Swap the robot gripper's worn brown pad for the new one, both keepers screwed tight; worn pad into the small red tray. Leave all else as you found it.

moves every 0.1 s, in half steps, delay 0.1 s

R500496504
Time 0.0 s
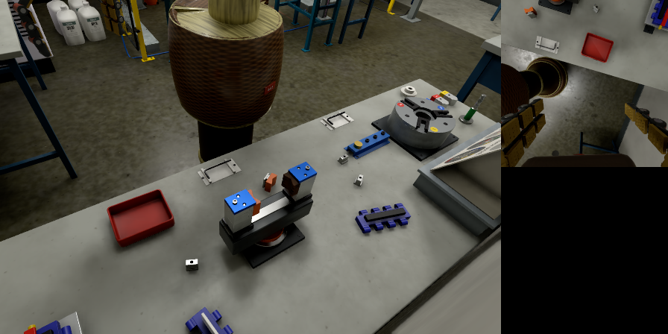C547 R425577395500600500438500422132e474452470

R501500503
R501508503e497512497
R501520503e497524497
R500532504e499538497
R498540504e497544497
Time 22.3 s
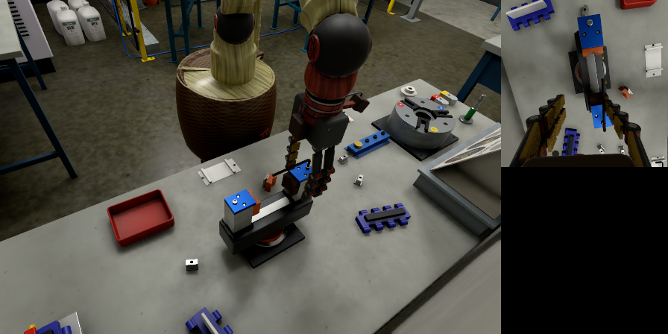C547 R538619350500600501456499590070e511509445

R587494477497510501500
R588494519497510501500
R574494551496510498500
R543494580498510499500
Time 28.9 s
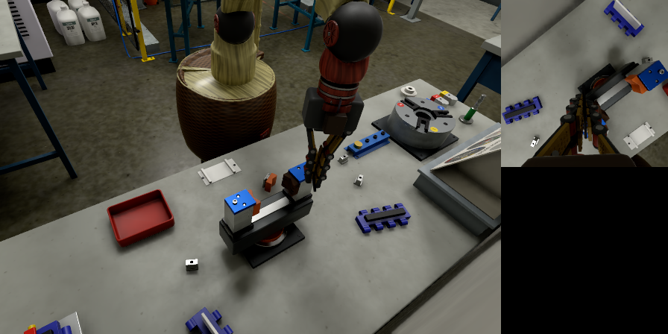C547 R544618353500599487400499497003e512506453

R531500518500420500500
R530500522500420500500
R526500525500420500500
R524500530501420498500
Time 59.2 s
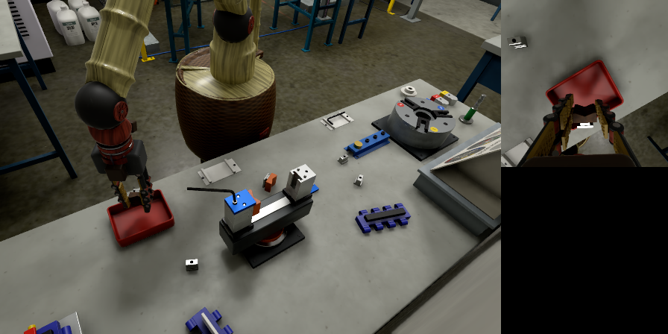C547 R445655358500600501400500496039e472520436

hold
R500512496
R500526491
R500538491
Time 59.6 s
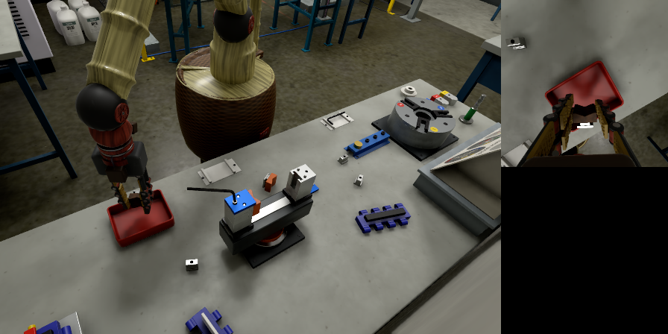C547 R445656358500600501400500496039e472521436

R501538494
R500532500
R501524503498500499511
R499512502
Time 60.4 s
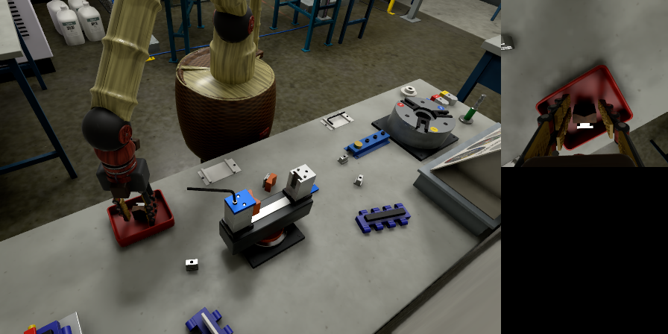C547 R444666356500600500400500496050e470527430

R500494504500500500506
R500478504500498500500
R503458503500494500500
R522440510500488500500
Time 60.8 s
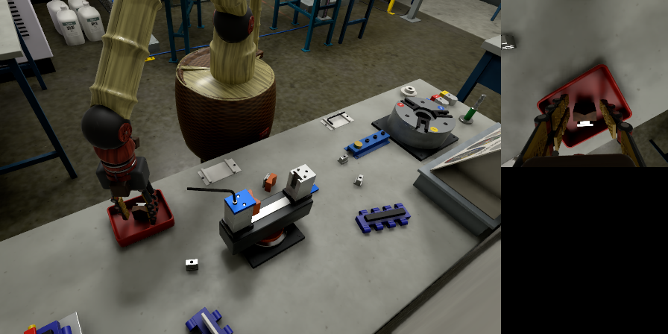C547 R445664356500600500400500496056e470526431

R547438521500480500500
R581456534500470500500
R604478542500464500500
R615494547500462500500
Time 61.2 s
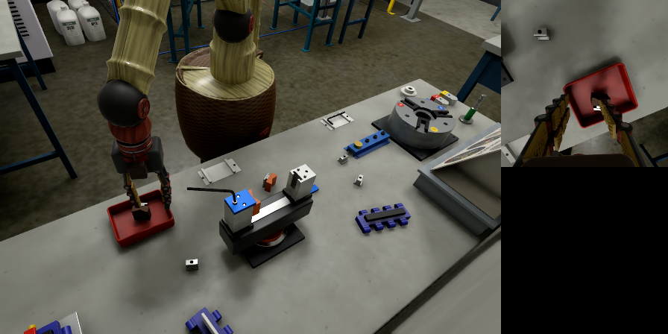C547 R459654362500600500403500476056e479517440

R615494547500462500500
R615492547501462498500
R615492547501462498500
R615492547501462498500
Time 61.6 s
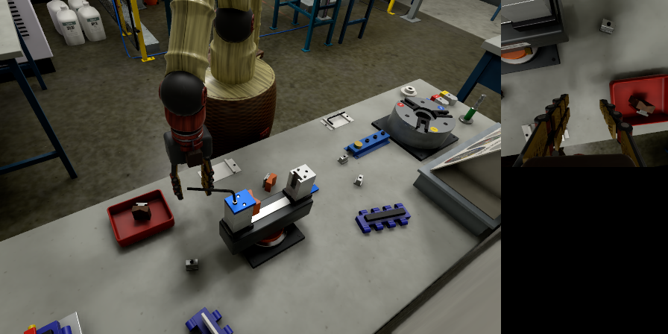C547 R483653371499600500413499451056e490512447

R615492547501462498500
R615492547501462498500
R617494548501462498500
R617494546501462498500
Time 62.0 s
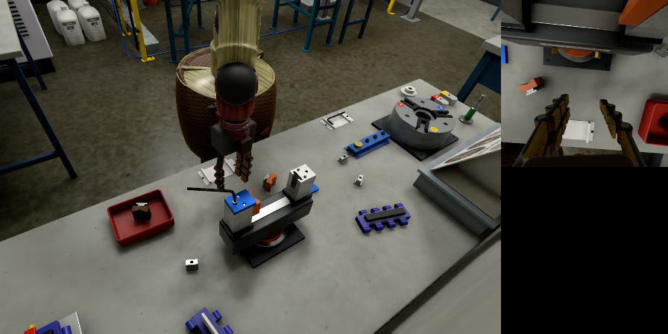C547 R503652379499600500427499432056e497509452

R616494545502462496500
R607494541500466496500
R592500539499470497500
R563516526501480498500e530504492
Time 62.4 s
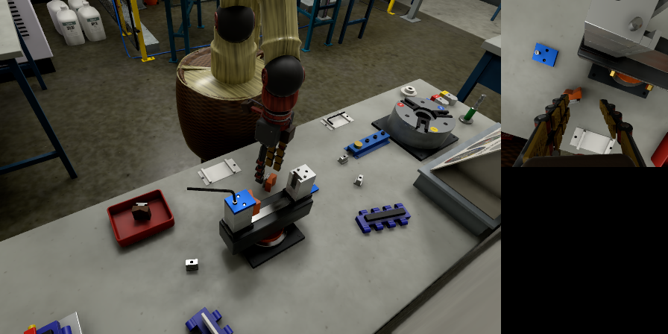C547 R528652388499600499448499415056e508507458

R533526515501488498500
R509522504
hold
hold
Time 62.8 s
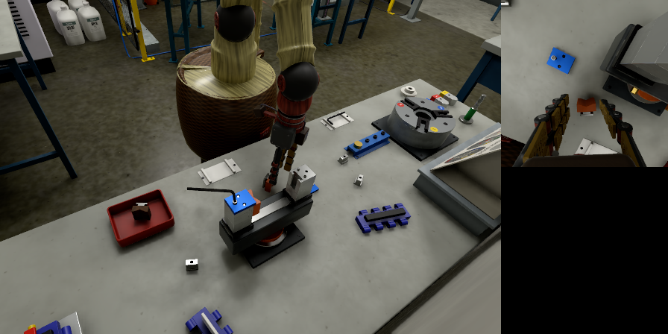C547 R533656390499600500453499412056e511508456

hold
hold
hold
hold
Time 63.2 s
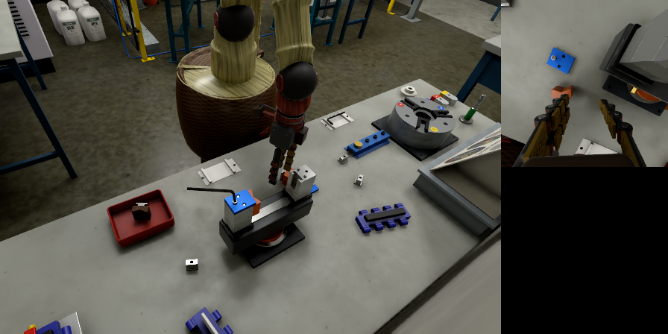C547 R533656390500600500453499412056e510508456

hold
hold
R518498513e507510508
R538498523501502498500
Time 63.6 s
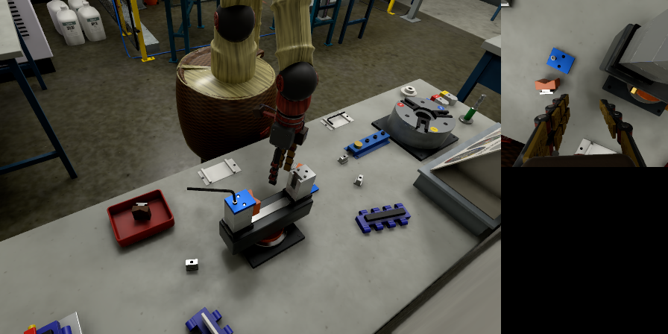C547 R533656390500600500452499412056e510508456

R561498536501504498500
R568494539
R561496536500502500500
R541496525
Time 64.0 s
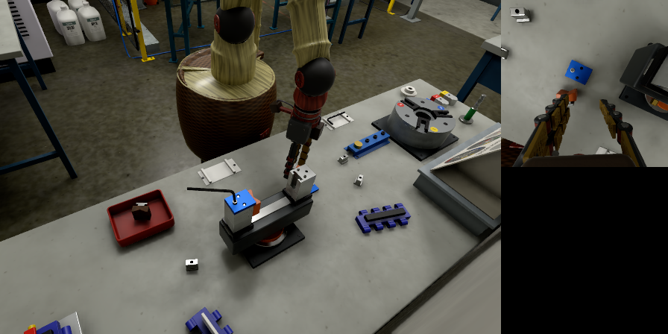C547 R546656397500600499451500413056e515509460

R520496513501502498500
hold
hold
hold
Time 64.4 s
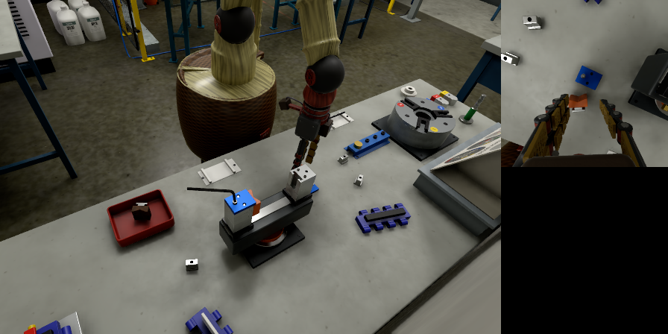C547 R549656398500600500450500413056e516509461

hold
R509508504500498500500
R518518508502496501500
R518534508502496501500
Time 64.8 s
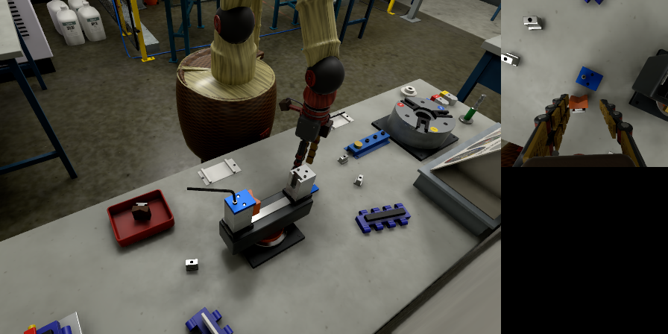C547 R550657399501600500451500413056e517509460

R511542505500496500500
R503538503
R498528504
R497512501
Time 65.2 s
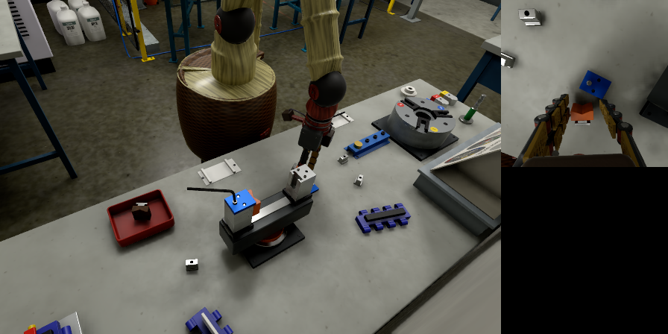C547 R552665399500600501453501412056e521513455

hold
hold
R499496502500500500474
hold
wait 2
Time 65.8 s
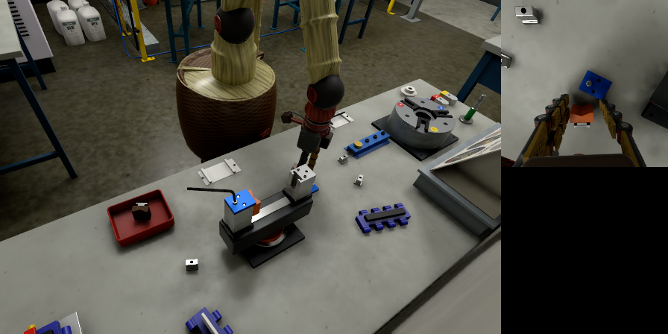C547 R552667399500600501452501412056e521514454

hold
hold
R499498502
hold
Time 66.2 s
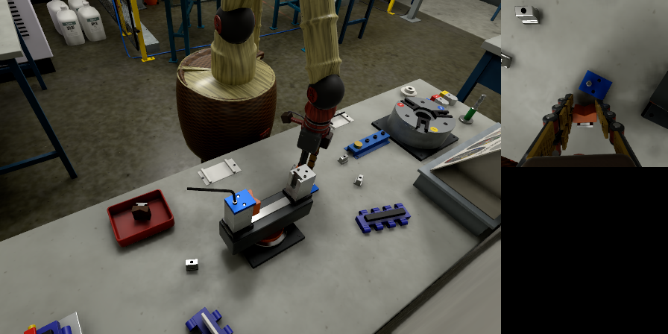C547 R552667399500600501452501412039e521514454

hold
hold
hold
hold
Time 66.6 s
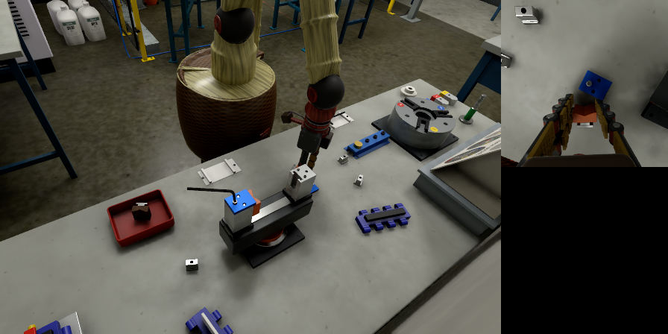C547 R552667399500600501452501412039e521514454

R499474502500504500500
R498448499500510500500
R494412489498532499500
R487392481500558500500
R483376468500580500500
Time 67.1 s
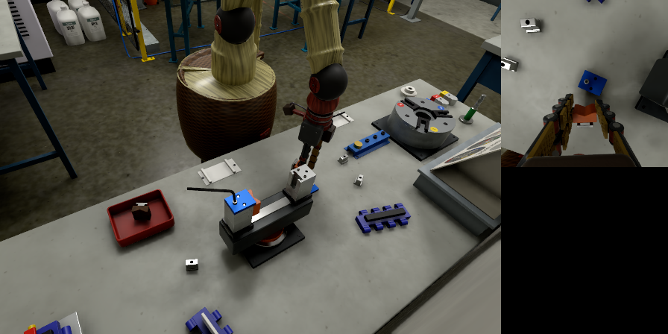C547 R552658398500600500444500417039e518510459

R481374463501592503500
R480374461501598503500
R479376458502602501500
R473392447502604501500
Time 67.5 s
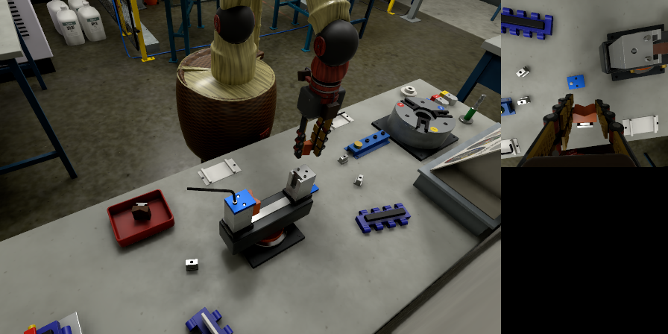C547 R548633391500600500407500464039e511503468

R467412433502604501500
R456444412501604503500
R449468398499604502500
R447490398499598502500
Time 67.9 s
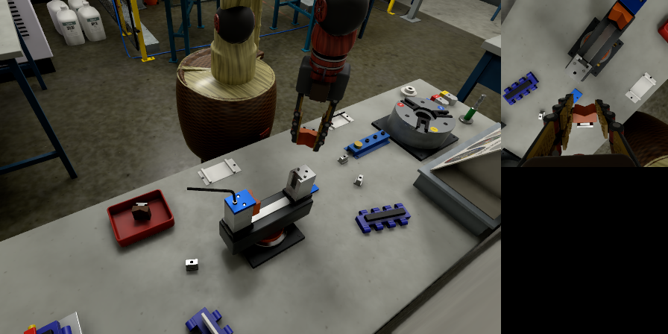C547 R542615378500600501406500535039e508501466

R450502405499586502500
R465520436497558501500
R483532470497530501500
R495524496497512501500
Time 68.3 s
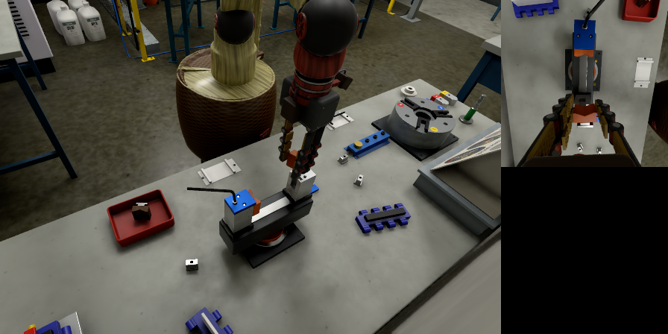C547 R532617358500600501444499583038e508507452

hold
hold
hold
hold
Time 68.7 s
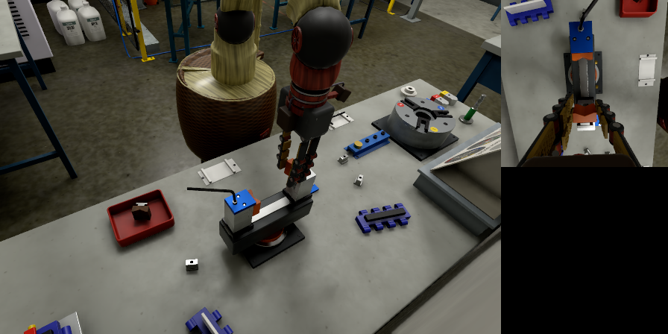C547 R532619358500600500446500584038e508508451

R499500502
R498504504498498499500
R500506504
R500506504
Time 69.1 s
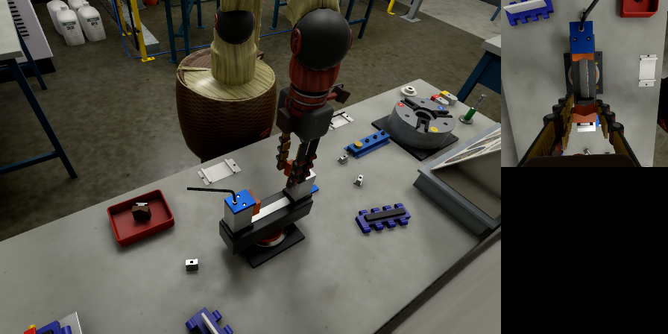C547 R531620358500600500445500584039e508508451

R501510503
R499512502499500502500
R497510501
R497508501
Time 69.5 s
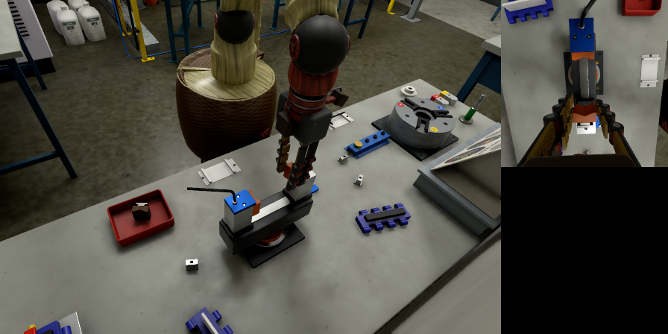C547 R532623358500600500445500584038e508509450

R497508501
R497508501
R499508502
R499508502
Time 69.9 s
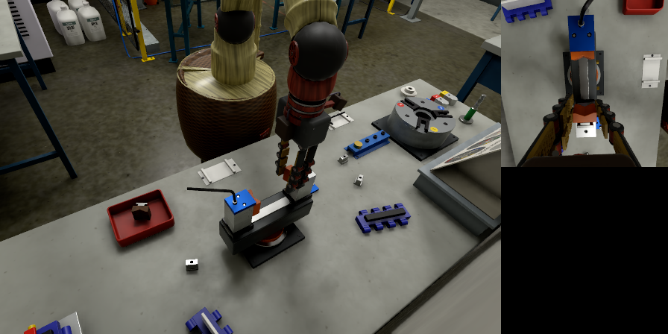C547 R532625358500600500445500584038e508509449

R497508501
R497508501
R497510501
R497510501
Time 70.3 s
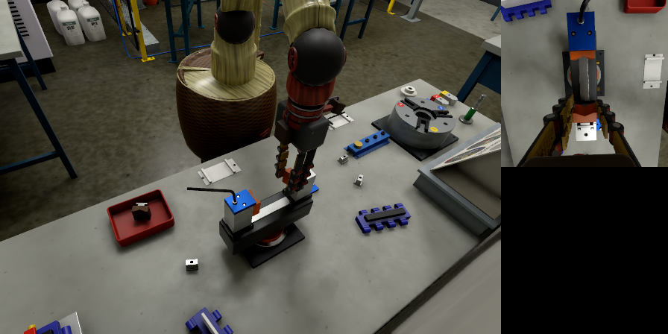C547 R532627358500600500445500584038e508510448

R497508501
R497508501
R497508501
R497510501
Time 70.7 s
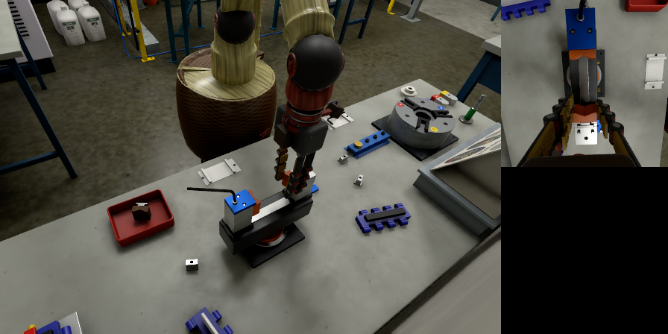C547 R532629358500600500445500584038e509510448

R497508501
R499496502500500500500
hold
hold
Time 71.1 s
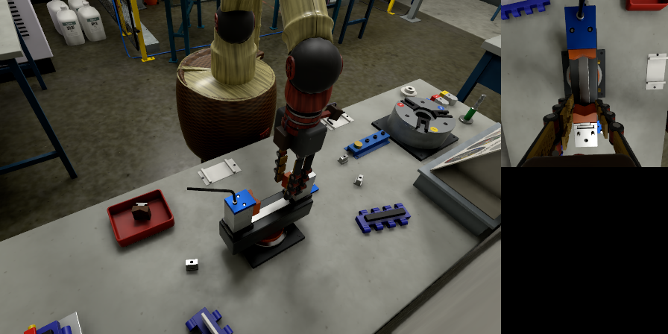C547 R532630358500600500446500584038e509511447

hold
hold
hold
R497496501499500502510
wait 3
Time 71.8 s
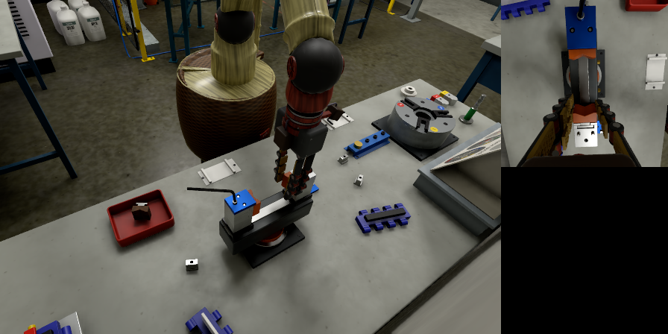C547 R532630358500600500445500584040e509511447

hold
hold
R500494504500500500507
R500478504
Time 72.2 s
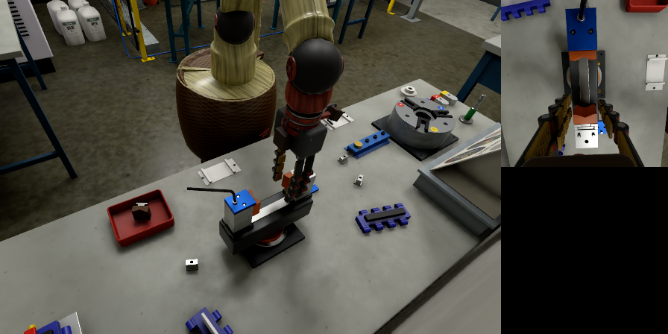C547 R531630358499600500445500584050e509511448

R500458504
R512440518
R527434538
R549450568
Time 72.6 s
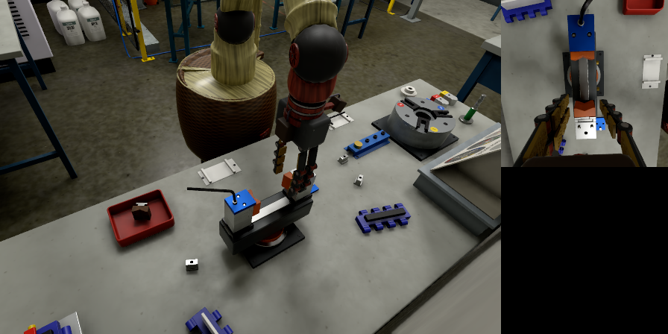C547 R533622360500600500445500584056e508507454

R567480591
R573514601
R571534595
R558566576
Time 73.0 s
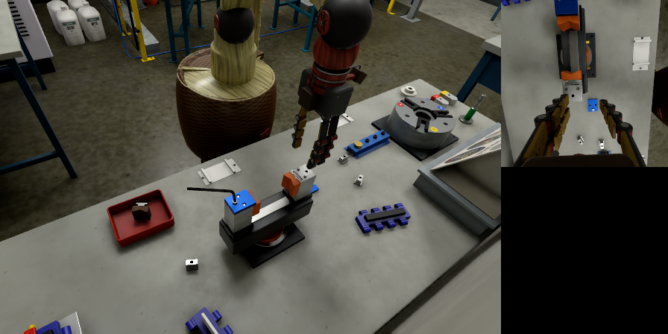C547 R546620377499600499445500584056e511503465

R542594558
R525614537
R515620524
R510618517
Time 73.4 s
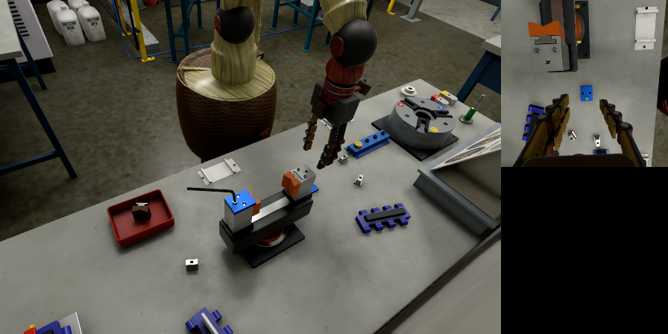C547 R554636387499600500445499584056e515506463

R508608517
R505584513499500497500
R501558507
R498530504
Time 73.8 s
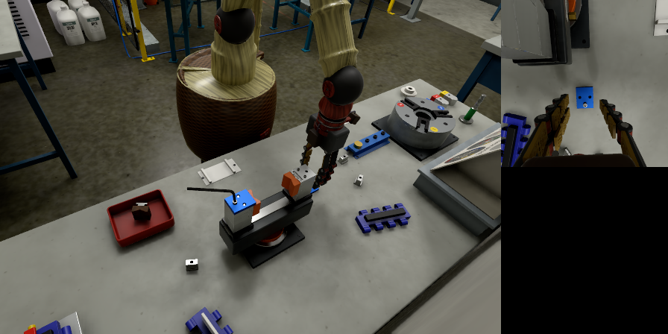C547 R556658390499600501445499584056e521513454

hold
hold
hold
R501516503
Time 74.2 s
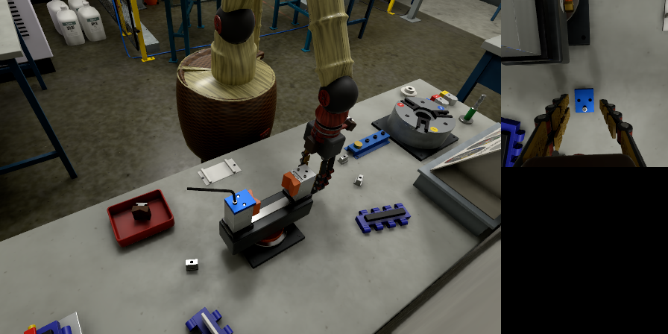C547 R556663390500600500445500584056e522515452

R503532503
R502538505500502500500
R501528503
R498514504
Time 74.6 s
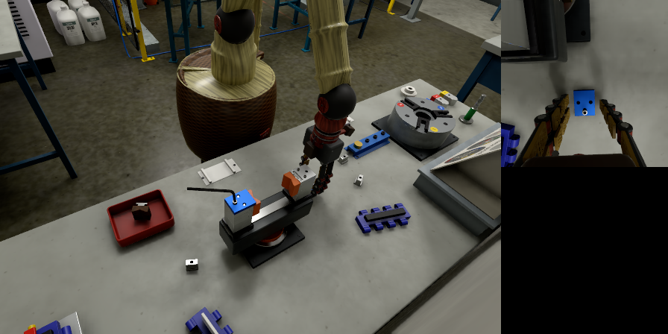C547 R557669391500600500446500584056e524518448

R497502501
hold
R499496502500500500474
hold
